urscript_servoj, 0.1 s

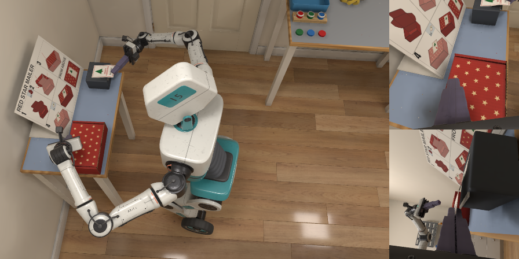R joints 60 68 -82 65 5 75 -24, 531 -313 887, 33 94 0, 0 0 -100, 0. L joints 87 47 -67 94 -83 71 -12, 569 121 968, 33 -55 -77, -85 -52 1, 0. Torso joints 244. Base. Camera -94 623 2422, 8 -42 -90, -97 -24 2
servoj([1.0514, 1.1806, -1.4310, 1.1308, 0.0798, 1.3143, -0.4104]) # right
rq_move(255) # right
servoj([1.5115, 0.8160, -1.1751, 1.6412, -1.4399, 1.2418, -0.2020]) # left
rq_move(255) # left
set_torso([0.244])
set_base([0.000, 0.000, 0.0000])

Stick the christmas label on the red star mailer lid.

servoj([1.0957, 1.2497, -1.4114, 1.2571, 0.0584, 1.2474, -0.3390]) # right
rq_move(254) # right
rq_move(254) # left
set_base([0.000, 0.000, -0.0003])
